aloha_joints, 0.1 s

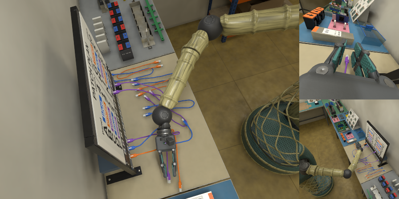R joints 75 40 94 77 -34 -33 106, 951 -68 898, 33 88 -34, 93 -36 -1, 25. Torso joints 620. Base. Camera 981 38 1757, -11 -46 -88, -89 43 -12
[1.301, 0.701, 1.635, 1.347, -0.592, -0.571, 1.857, 0.22, 0.620, 0.000, 0.000, 0.000]

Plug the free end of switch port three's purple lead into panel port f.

[1.339, 0.684, 1.588, 1.311, -0.589, -0.615, 1.948, 0.22, 0.619, 0.000, 0.000, 0.000]
